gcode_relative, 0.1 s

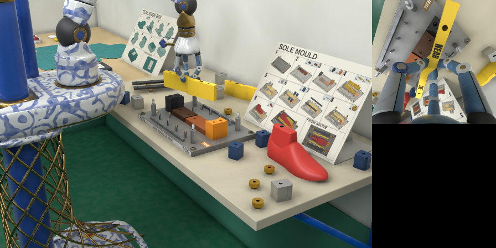R 401 -162 978, 2 0 -100, 99 14 2, 13, tips 0 -18 146, 12 6 145, -10 5 144. Base. Camera -428 -1516 1487, 47 79 -40, 85 -52 -1

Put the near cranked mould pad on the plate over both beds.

G91 G1 X-16.4 Y-16.4 Z-1.3 A-0.4 B0.0 C-4.8 S0.0
